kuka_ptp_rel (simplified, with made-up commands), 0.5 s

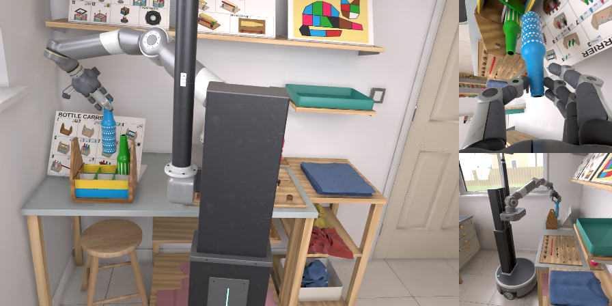R joints -50 58 34 52 -103 120 3, 494 539 377, 45 -43 -78, 78 62 11, 24, tips 0 -23 175, 30 33 178, 0 25 178, -30 33 178. Torso joints 844. Base. Camera -971 51 814, 92 -2 -38, 1 -100 9

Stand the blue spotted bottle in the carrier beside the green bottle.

PTP_REL {A1 -1.03, A2 0.77, A3 1.13, A4 4.14, A5 1.02, A6 -1.43, A7 6.53}
GRIP(9.5)
